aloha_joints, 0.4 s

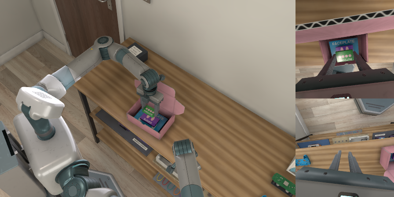R joints 118 63 -112 129 -92 78 64, 524 -324 137, 25 0 -97, -1 100 0, 29. L joints 90 22 -81 107 92 -98 107, 544 43 111, 0 0 -100, 38 -92 0, 69. Torso joints 605. Base. Camera 104 -656 1362, 31 50 -81, 85 -53 -1
[1.563, 0.391, -1.420, 1.873, 1.604, -1.715, 1.875, 0.54, 2.062, 1.100, -1.961, 2.246, -1.603, 1.359, 1.124, 0.23, 0.605, 0.000, 0.000, 0.000]

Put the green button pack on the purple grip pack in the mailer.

[1.487, 0.400, -1.464, 1.886, 1.517, -1.666, 1.870, 0.50, 2.062, 1.100, -1.961, 2.246, -1.603, 1.359, 1.124, 0.23, 0.605, 0.000, 0.000, 0.000]
